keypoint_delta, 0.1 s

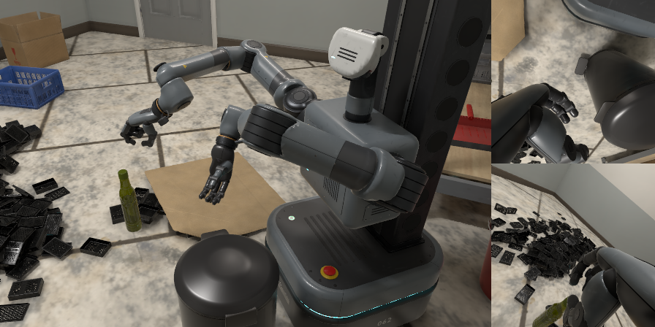R -333 607 1042, -19 98 4, -96 -19 22, 5, tips 17 31 108, 25 62 109, 6 44 75, -13 40 67. L -93 647 849, -35 20 -91, 8 -97 -25, 45, tips 17 -16 123, 26 -78 124, 6 -78 124, -15 -78 121. Camera 1075, 0 55 84, 100 0 0

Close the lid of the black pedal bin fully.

done
